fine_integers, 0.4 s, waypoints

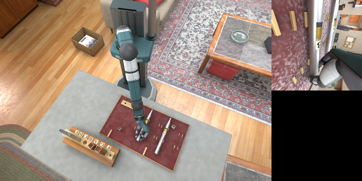R 665 245 20, 75 -29 -59, 27 96 -12, 9, tips 15 30 124, 15 63 126, 7 44 67. Base. Camera 861 331 1154, -42 -15 -89, -24 97 -5
66520,24460,1990,2347,22089,-2876,883,1537,2995,12418,1534,6347,12550,667,4408,6716,0,0,0

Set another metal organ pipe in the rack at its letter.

64968,24807,14495,2869,20244,-1437,0,1556,3802,12216,1637,5643,12347,667,4405,6607,-12,0,-3
